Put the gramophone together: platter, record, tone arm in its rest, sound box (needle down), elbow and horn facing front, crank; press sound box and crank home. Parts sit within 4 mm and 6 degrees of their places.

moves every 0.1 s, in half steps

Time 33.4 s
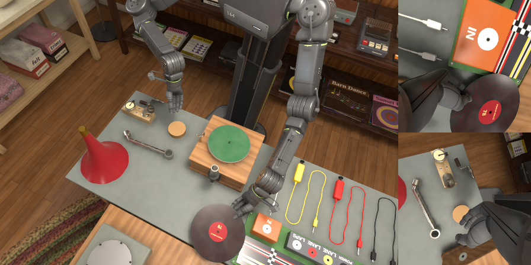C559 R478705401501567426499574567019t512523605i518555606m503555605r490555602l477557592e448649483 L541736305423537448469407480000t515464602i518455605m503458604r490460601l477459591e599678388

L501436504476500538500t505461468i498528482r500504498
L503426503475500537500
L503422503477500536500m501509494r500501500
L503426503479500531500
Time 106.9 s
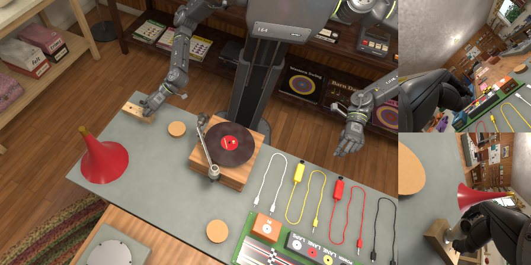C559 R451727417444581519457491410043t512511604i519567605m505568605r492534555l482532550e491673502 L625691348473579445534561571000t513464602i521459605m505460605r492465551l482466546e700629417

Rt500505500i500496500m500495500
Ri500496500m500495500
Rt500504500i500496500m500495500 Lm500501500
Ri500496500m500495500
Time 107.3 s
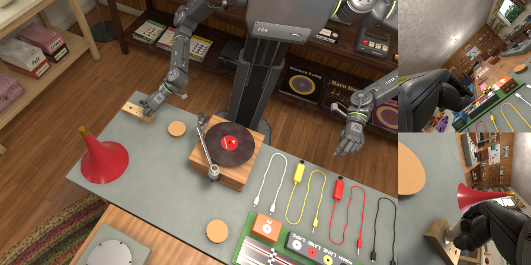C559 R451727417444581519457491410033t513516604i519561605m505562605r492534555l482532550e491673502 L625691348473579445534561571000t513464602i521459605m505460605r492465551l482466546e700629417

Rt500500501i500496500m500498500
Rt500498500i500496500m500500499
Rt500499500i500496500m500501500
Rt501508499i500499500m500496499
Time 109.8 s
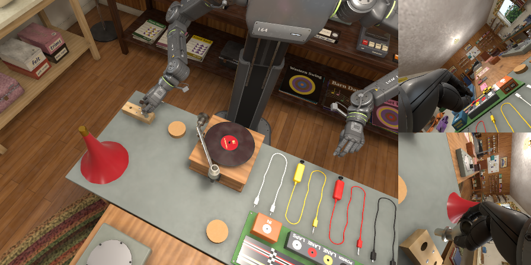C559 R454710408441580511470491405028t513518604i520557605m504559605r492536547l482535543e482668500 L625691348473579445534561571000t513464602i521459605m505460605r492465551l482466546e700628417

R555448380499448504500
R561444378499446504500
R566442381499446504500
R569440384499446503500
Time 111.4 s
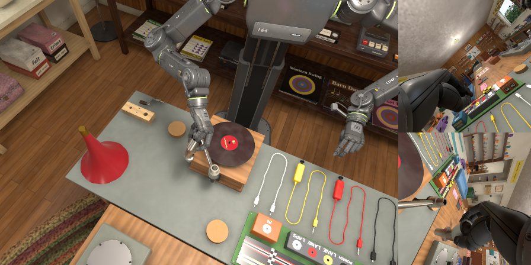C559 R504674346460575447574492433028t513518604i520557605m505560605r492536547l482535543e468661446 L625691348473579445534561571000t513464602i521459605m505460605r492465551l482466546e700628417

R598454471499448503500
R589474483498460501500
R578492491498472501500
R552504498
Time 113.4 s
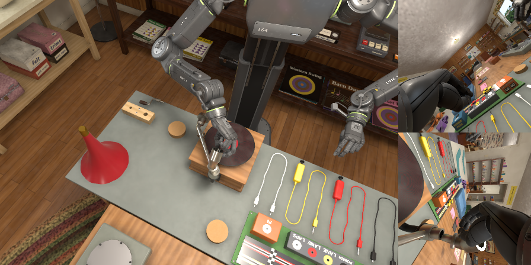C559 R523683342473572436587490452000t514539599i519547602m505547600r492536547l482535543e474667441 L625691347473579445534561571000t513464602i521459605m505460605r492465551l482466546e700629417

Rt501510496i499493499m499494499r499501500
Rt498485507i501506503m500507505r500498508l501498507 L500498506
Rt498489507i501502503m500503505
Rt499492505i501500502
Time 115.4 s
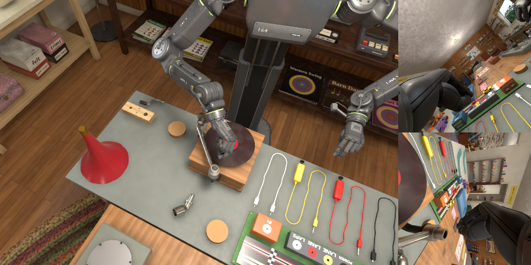C559 R523684342473572436587490452000t513538603i521543605m504542605r492534550l482534545e475667442 L625691348473579445534561571000t513464602i521459605m505460605r492465551l482466546e700629417

hold
hold
hold
hold
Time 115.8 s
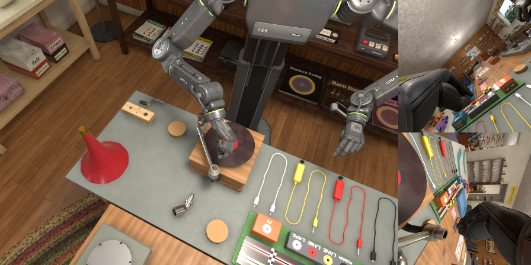C559 R523684342473572436587490452000t513538603i521543605m504542605r491535551l482534546e475667442 L625691348473579445534561571000t513464602i521459605m505460605r492465551l482466546e700629417

hold
hold
hold
hold
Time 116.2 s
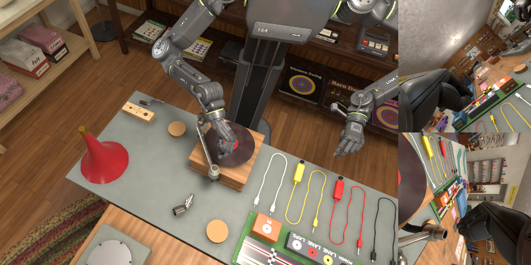C559 R523684342473572436587490452000t513538603i521543605m504542605r491535551l482534546e475667442 L625691348473579445534561571000t513464602i521459605m505460605r492465551l482466546e700629417

R493496509499506492500 L500500500504492499500t501500500i500499500m500499499
R485492516498510484500 L504502499508482499500t500510501i502491502m501490501r500500501l500500501
R469496526497518473500 L515506495513470500500t500524502i502477503m501476502r500501503l500501502
R453502534497522467500 L528512490517460500500t500530501i501469501m501474501l500501503
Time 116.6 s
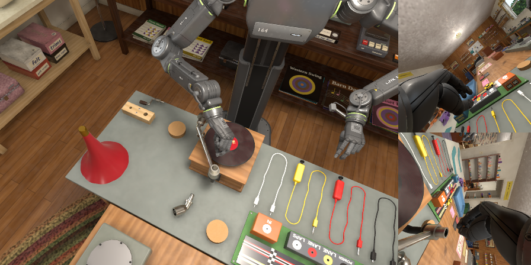C559 R520684344476574437583482447000t513538603i521543605m504542605r491535551l482534546e474668445 L627691347478581446526558577019t513478604i522448608m505445606r492466553l482467548e700629416

R440510541497526463500 L547510488522456501500t500522500i500476500m500478499r500501503
R436516542497528461500 L565506485523452500500i498486497
R435518544496530459500 L584496487524452502500l500500501
R438520548496530459500 L598488490522452503500t500501501i499498499m500498500r500500501
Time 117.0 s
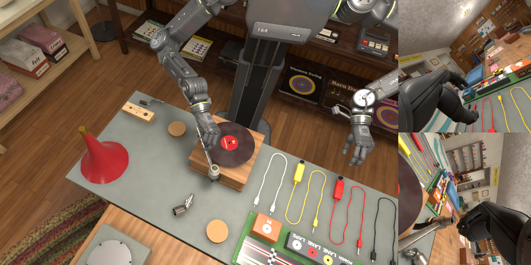C559 R511686350483577439568465436000t513538603i521543605m504542605r491535551l482534546e471668457 L637693345490587453505548588053t513494603i521428606m505429605r492466555l482467550e700628416

R444518550496530459500 L608478493523454505500
R448518550497528461500 L611472494524456506500t499499501
R455516552497528461500 L597472497522460507500
R459512553497528461500 L576476498517466507500t499498500
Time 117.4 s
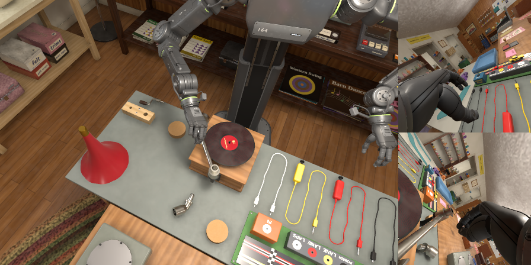C559 R504689357490579440551452429000t513538603i521543605m504542605r491535551l482534546e472670470 L652690344497592461485538591053t513494604i521428606m505428605r492466556l482467550e703622423

R466510553498530458500 L547484500t500499500
R470508553498530458500 L525492499506488500500
R477506555498530460500
R481504554497528463500
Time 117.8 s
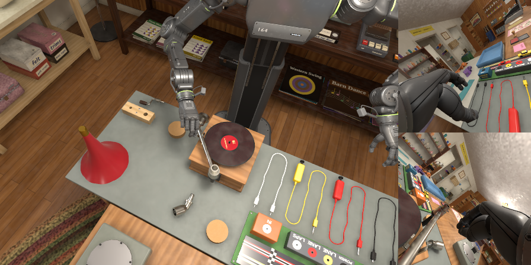C559 R499690366500580440525442422000t513538603i521543605m504542605r491535551l482534546e478673482 L658688344499594466476533591053t513493604i521428606m505428605r492466556l482467550e704621425

R483502548497526467500
R484502540498522471500
R488500526 L499498503
hold
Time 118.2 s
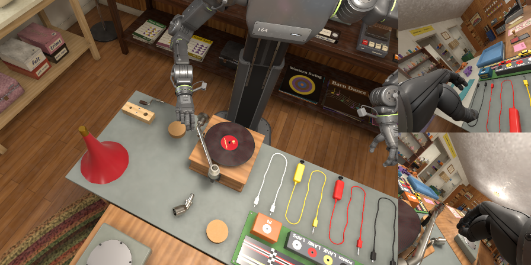C559 R497691372505579439507439421000t513538603i521543605m504542605r491535551l482534546e486676490 L658688344499594466476533591053t513493604i521428606m505428605r492466556l482467550e704621425

hold
R499500503
hold
hold
B500499498
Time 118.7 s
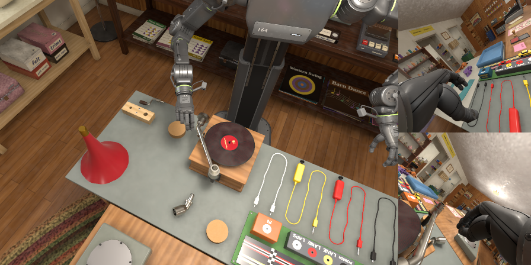C559 R497691372505579439506439421000t513538603i521543605m504542605r491535551l482534546e486676491 L658688344499594466476533591053t513493604i521428606m505428605r492466556l482467550e704621425

B501497492
B502494482
B503490472
B503486462
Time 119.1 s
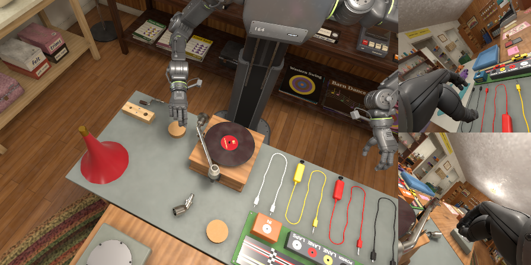C559 R488690377501579439502439421000t513538603i521543605m504542605r491535551l482534546e485676495 L648688339497594466481533592053t513493604i521428606m505428605r492466556l482467550e700621419

B504483454
Ri499497499 B505480445
B505478438
B505475431
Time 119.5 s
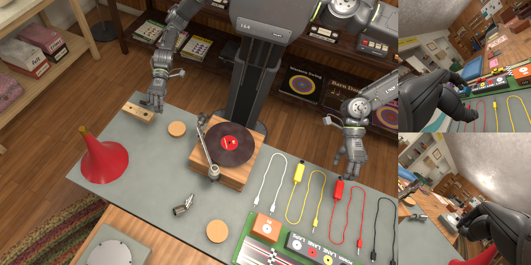C559 R468691390493579439491439421000t513538603i521543605m504542605r491535551l482534546e481676509 L621688331492594466494533594053t513493604i521428606m505428605r492466556l482467550e682621402

B505474426
B506472421
B506470418
B507469415
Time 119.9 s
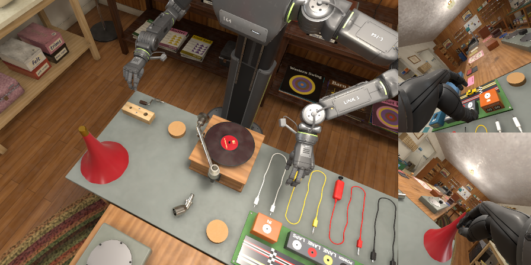C559 R438691422478579443472439426000t513538603i521543605m504542605r491535551l482534546e480676530 L572688326484594469518533593053t513493604i521428606m505428605r492466556l482467550e652621382

B506469414
B506469414
B506469415
B507470417
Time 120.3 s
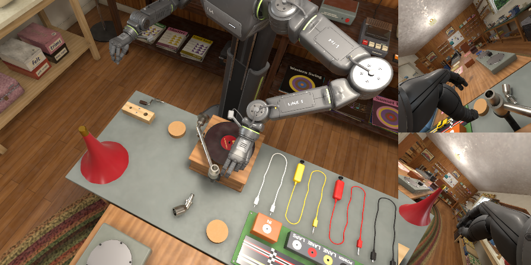C559 R419691454466579449457439434000t513538603i521543605m504542605r491535551l482534546e484676554 L529688332478594473537533587053t513493604i521428606m505428605r492466556l482467550e615621368

B506472421
B506473426
B505475431
B505478437
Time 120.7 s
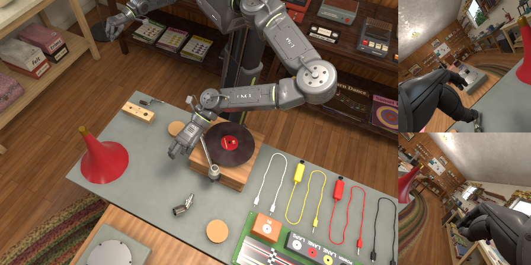C559 R406691494455579458442439446000t513538603i521543605m504542605r491535551l482534546e492676573 L484688349473594479557533575053t513493604i521428606m505428605r492466556l482467550e580621363

B504481445
B504483454
B503486462
B503490471
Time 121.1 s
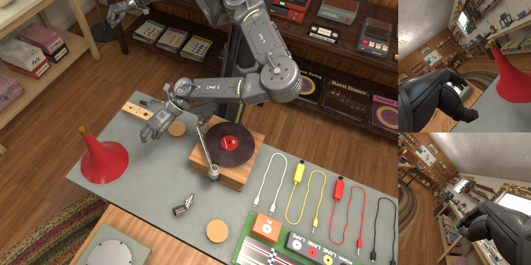C559 R404691514450579464436439453000t513538603i521543605m504542605r491535551l482534546e500676585 L464688362470594483565533568053t513493604i521428606m505428605r492466556l482467550e558621365

Rt499501500 B502494481
R504498499 B501497491
Ri499498500
hold
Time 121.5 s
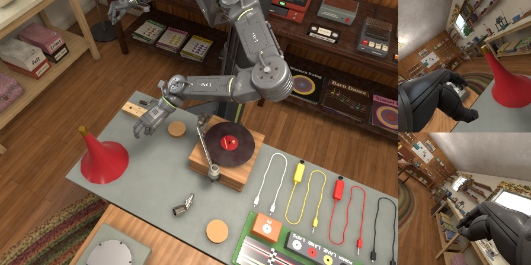C559 R404691520449579466435439456000t513538603i521543606m504542605r491535551l482534546e502676587 L459688365470594484567533566053t513493604i521428606m505428605r492466556l482467550e552621365

hold
hold
hold
R501502502t500502499 L501500502
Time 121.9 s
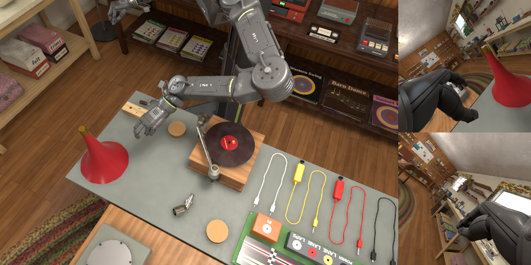C559 R404691520449579466435439456000t513537603i521543606m504542605r491535551l482534546e502676587 L459688365470594484567533566053t513493604i521428606m505428605r492466556l482467550e552621365

R503512501e500514500 L503512501e500514500
R503528501e500530500 L503530501e500530500
R503550501e502546499 L503550501e498548501
R503564501e502554499 L503564501e496558499
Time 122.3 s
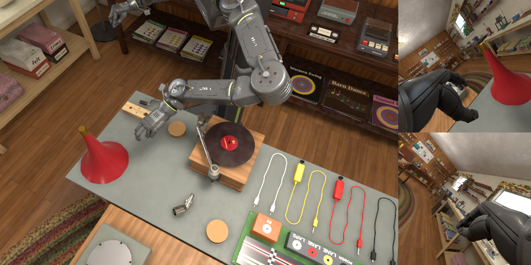C559 R404696520449579466435439456000t513538603i521543606m504542605r491535551l482534546e502680587 L459693365470594484567533566053t513493604i521428606m505428605r492466556l482467550e552624365

R501564502e502556499 L501562502e497560499
R503560501e500556500 L503560501e498558501
R503556501e500556500 L503554503e500556500
R503554501e500556500 L503554503e500556500
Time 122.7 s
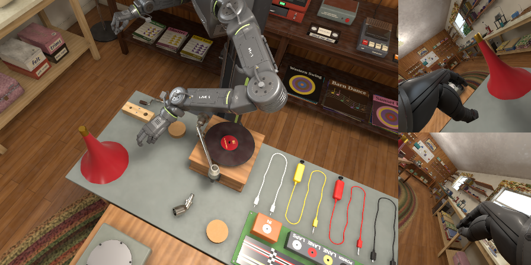C559 R404705520449579466435439456000t513538603i521543606m504542605r491535551l482534546e502688587 L459703365470594484567533566053t513493604i521428606m505428605r492466556l482467550e551633365

R503546501e498556501 L503546501e503552501
R501530502e498546501 L501532502e504542501
hold
R501504502
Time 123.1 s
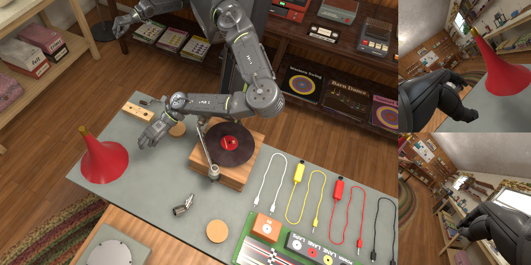C559 R404710520449579466435439456000t513538603i521543606m504542605r491535551l482534546e502696587 L459708365470594484567533566053t513493604i521428606m505428605r492466556l482467550e552640365

hold
Rt500501499
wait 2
L500516489506498504500
L497536473513494508500
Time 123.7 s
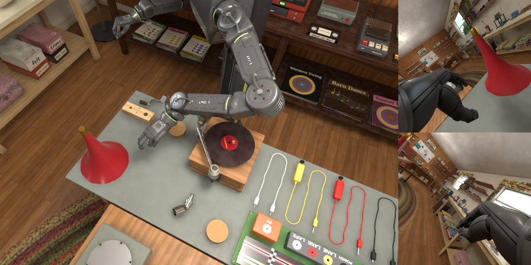C559 R404710520449579466435439456000t513537603i520542606m504542604r491535551l482534546e502696587 L459708365469594484567533566053t513493604i521428606m505428605r492466556l482467550e552641365

L491564450524488513500
L486584433531482515500
L485596416535478515500
L487598405538476510500
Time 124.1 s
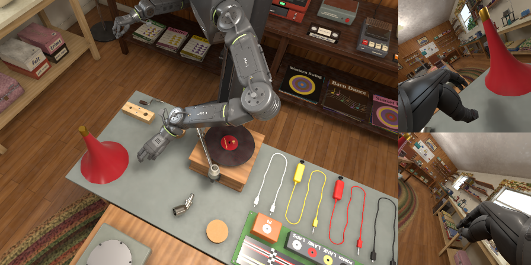C559 R404710520449579466435439456000t513537603i520542606m504542604r491535551l482534546e502696587 L456719356463593495560528575053t513493604i521428606m505428605r492466556l482467550e548644365

L495588396537474504500
L502574393537472497500
Rt500502500 L512552392537468491500
L520534395533466484500
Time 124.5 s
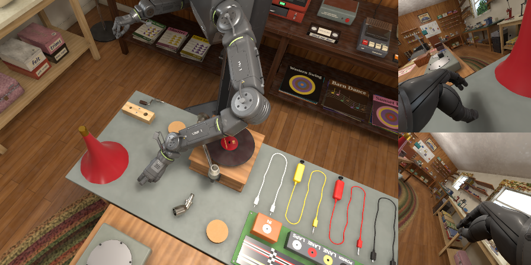C559 R404710520449579466435439456000t513537603i520542606m504542604r491535551l482534546e502696587 L456733341463593509548511587053t513493604i521428606m505428605r492466556l482467550e542648364

L526510399529466479500e467490497
L531494408523466475500e469482496
L536478417520466472500e471476496
L541470426517466471500e480482497
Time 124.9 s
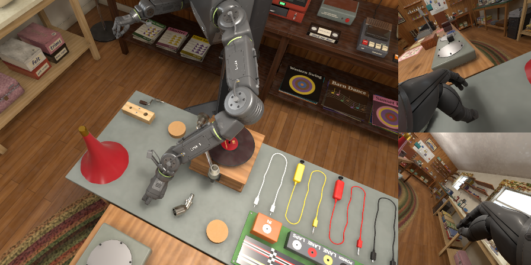C559 R404710520449579466435439456000t513537603i520543606m504542605r491535551l482534546e502696587 L461734326472595516531493595053t513493604i521428606m505428605r492466556l482467550e537647364

L544462433514466467500e482484498
L549460442513466466500e482488498
L549460448511466464500
L550460457509466465500
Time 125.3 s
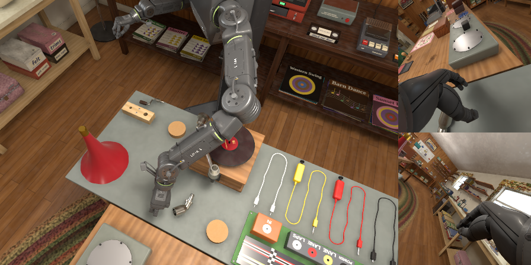C559 R404710520449579466435439456000t513537603i520543606m504542605r491535551l482534546e502696587 L469728315485597520511482598053t513493604i521428606m505428605r492466556l482467550e535644363

L550464461504466464500
L550468467502466463500
L549476472500466464500
L548486479498466465500
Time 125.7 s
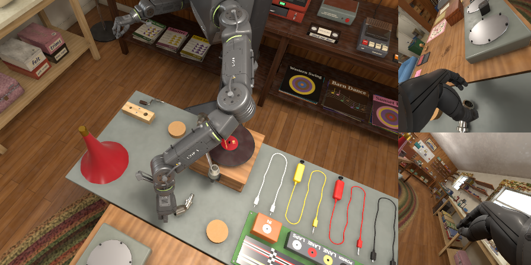C559 R404710520449579466435439456000t513537603i520543606m504542605r491535551l482534546e502696587 L477723310500598521490479597053t513493604i521428606m505428605r492466556l482467550e531644363

L546504486497464463500
L540520492495466463500
L533540499495468468500
L525550504495474474500
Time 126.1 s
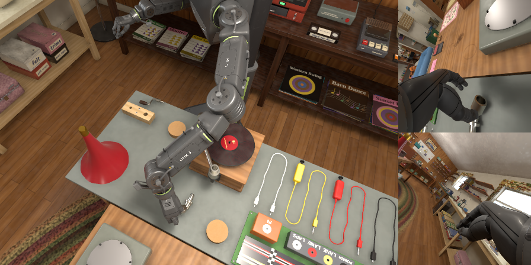C559 R404710520449579466435439456000t513537603i520543606m504542605r491535551l482534546e502696587 L483726307514597521469484594053t513493604i521428606m505428605r492466556l482467550e523646365

L517540507496482482500
L508524506
hold
hold
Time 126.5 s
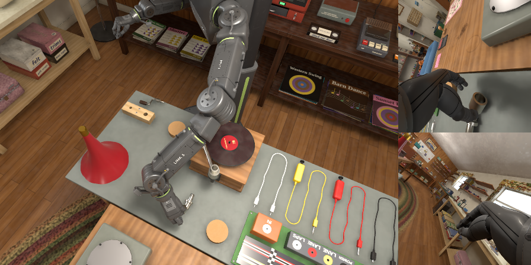C559 R404710520449579466435439456000t513537603i520543606m504542605r491535551l482534546e502696587 L485731308520596521461488591053t513493604i521428606m505428605r492466556l482467550e517650366

hold
hold
L506516504
L510534509502500499500
L515550512502498499500
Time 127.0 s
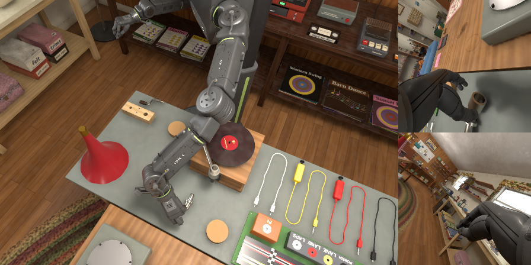C559 R404710520449579466435439456000t513537603i520543606m504542605r491535551l482534546e502696587 L486733308520596521460488591053t513493604i521428606m505428605r492466556l482467550e517651367

L515556514
L513552512
L513542512
L507526508
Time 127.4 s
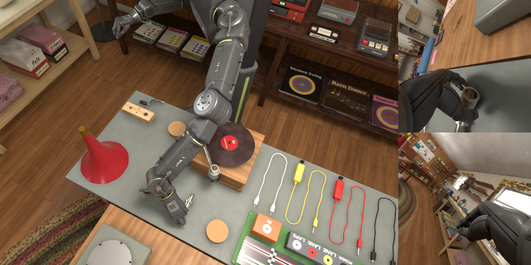C559 R404710520449579466435439456000t513537603i520543606m504542605r491535551l482534546e502696587 L488741310520595522460488591053t513493604i521428606m505428605r492466556l482467550e515656368

hold
L503504503
hold
Li499500499
Ri500499499 Li499501499
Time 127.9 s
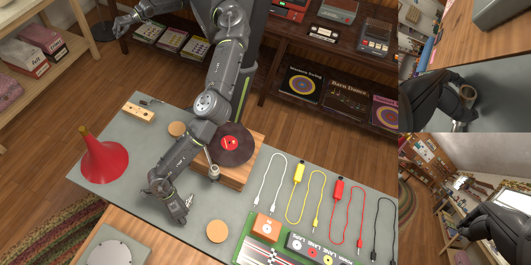C559 R404710520449579466435439456000t513537603i520543606m504542605r491535551l482534546e502696587 L488743310520595522460488591053t513493604i520428606m505428605r492466556l482467550e515657369

Lt500497500m500503500
Lt500495500i500505500m500505500
Lt500495500i500506500m500505500
Rt499501499 Lt500495500m500505500
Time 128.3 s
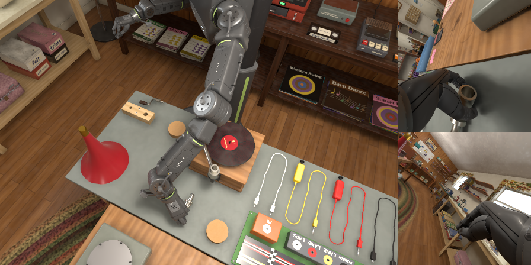C559 R404710520449579466435439456000t513537603i520541605m504542605r491535551l482534546e502696587 L488743310520595522460488591045t513490604i520432605m505432605r492466556l482467550e515657369

Lt500496500i500505500m500505500
Lt500496500i500504500m500505500
Lt500496500i500505500m500505500
Lt500496500i500504500m500505500
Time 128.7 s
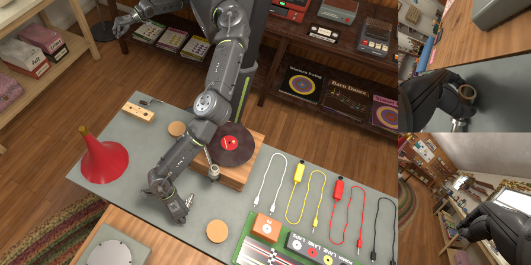C559 R404710520449579466435439456000t512536603i520541605m504542604r491535551l482534546e502696587 L488743310520595522460488591036t513486604i520437605m505438605r492466556l482467550e515657369

Lt500496500i500504500m500505500
Ri500501500 Lt500499500i500504500m500501500
Lt500501500m500499500
Li500504501
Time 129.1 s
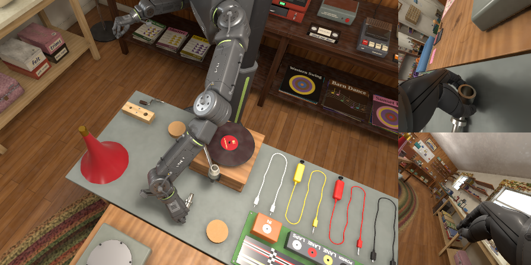C559 R404710520449579466435439456000t512536603i520541605m504541604r491535551l482534546e502696587 L488743310520595522460488591031t513484605i520442605m505440606r492466556l482467550e515657369

hold
Li500505500
Li500505500
Lt500490498i500505498m500505498r500500499l501500499
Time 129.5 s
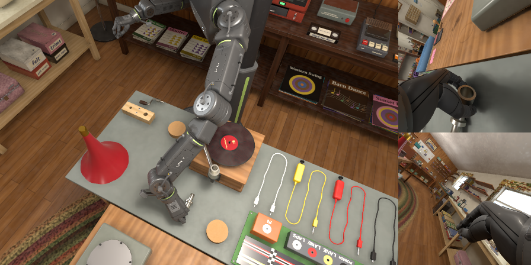C559 R404710520449579466435439456000t512536603i520541605m504541604r491535551l482534546e502696587 L488743310520595522460488591030t513486605i520446606m505439606r492466556l482467550e515657369

Ri501501500 Lt501483497i499506498m500508498r500500497l501500498
hold
L501494502i499505499m500506499l501500498
L501480502t500490497i499506498m499508497r500500498l501500498
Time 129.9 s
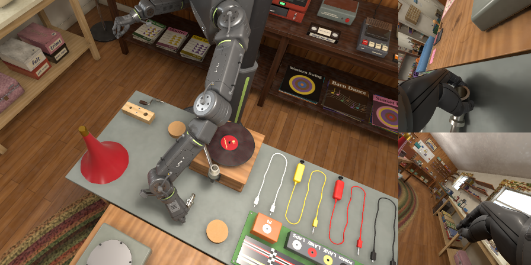C559 R404710520449579466435439456000t512536603i521541605m504541604r491535551l482534546e502696587 L488743310520595522460488591017t514476603i519450604m506443605r492466553l483467548e515657369

Rt499501499 L501464502t500487496i499507497m499510496r500500498e513470489
L501452502t500486495r500500498l500500498
L501444504t499484495i499507498m500511496r500500498l500500498
L503444503t499482494i499507498m500511496r500500498
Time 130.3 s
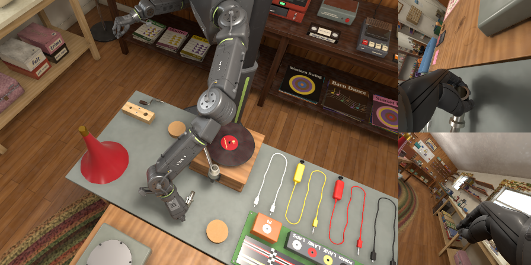C559 R404710520449579466435439456000t512536603i521541605m504541604r491535551l482534546e502696587 L488738310520595522460488591014t515475603i519453603m505445604r492466551l483467546e518653367

L501446502t499479493i499508498m499512496r500500498l500500498
L503460501t499477491i499509497m499512495r500499498l500499499
Ll500499499
Lr500499499
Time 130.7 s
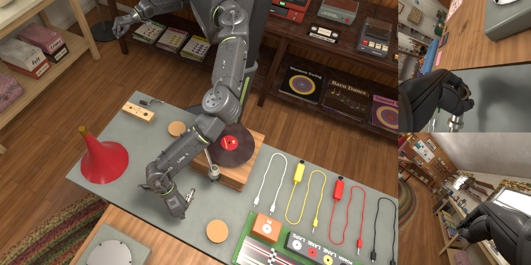C559 R404710520449579466435439456000t512536603i521541605m504541604r491535551l482534546e502696587 L488731310520595522460488591010t515474603i519455603m505447604r492465548l482466544e521649365

Lt498478491r499499499l500499499
hold
hold
L496468508502496493500
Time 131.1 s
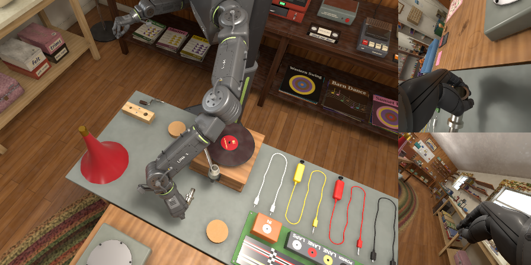C559 R404710519449579466435439456000t512536603i521540605m504541604r491535551l482534546e502696587 L488731310520595522460488591009t515473603i519455603m505448604r491463547l482465543e521648365

L492442513504494488500t497479492m499511495
L489424517504494488500e497468497
L493428515e505462496
L503456503499502503500e514466493
